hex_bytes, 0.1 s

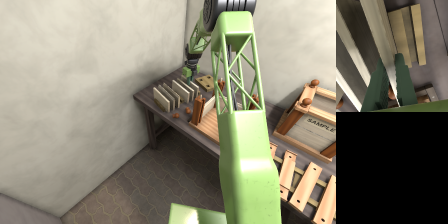R 152 642 904, 0 100 0, 83 0 56, 12. Base. Camera 723, 0 71 70, 100 0 0

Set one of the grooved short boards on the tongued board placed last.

7FC7FE6FC800800800FF7800800800
